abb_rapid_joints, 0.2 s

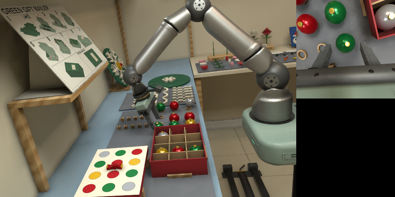R joints 22 38 30 100 -23 65 33, 508 -21 70, -28 -8 -96, 24 96 -15, 60. Torso joints 469. Base. Camera 384 972 551, 13 -93 -35, -99 -8 -14
MoveAbsJ [22.3,38.1,29.6,100.2,-23.3,64.9,32.8], vmax, fine, tool0;
g_MoveTo 59.8;
Set_torso [469.1];
Set_base [0.0,0.0,0.0];

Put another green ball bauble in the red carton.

MoveAbsJ [20.5,33.9,30.2,105.8,-30.0,59.1,35.5], vmax, fine, tool0;
Set_torso [470.0];
